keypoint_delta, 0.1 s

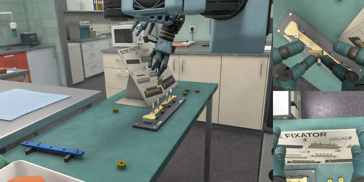R 23 50 1231, -49 82 28, 50 0 87, 112, tips 19 -66 131, 19 66 131, -19 66 131, -19 -66 131. L 63 203 938, -37 93 -7, -17 1 98, 36, tips 19 26 110, 19 -26 110, -19 -11 130, -19 13 130. Base. Camera 1239, -2 29 96, 100 5 0

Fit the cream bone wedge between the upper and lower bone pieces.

R500500500501500500500500500 L520555514496500490509501493t500499500i500499500m500514494r500486494 B500500500
